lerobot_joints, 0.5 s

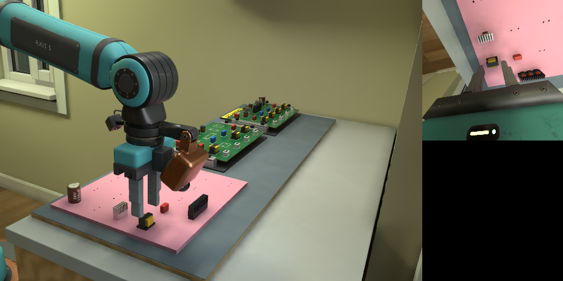R joints 11 4 97 0 79 -3, 682 -118 64, 0 0 -100, 14 99 0, 38. Camera 975 -674 409, -29 90 -33, 95 32 5
{"j1.pos": 10.8, "j2.pos": 3.6, "j3.pos": 97.4, "j4.pos": 0.1, "j5.pos": 78.8, "j6.pos": -2.5, "grip.pos": 34}

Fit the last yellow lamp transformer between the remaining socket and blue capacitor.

{"j1.pos": 10.9, "j2.pos": 3.9, "j3.pos": 99.8, "j4.pos": 0.1, "j5.pos": 76.2, "j6.pos": -2.6, "grip.pos": 34}
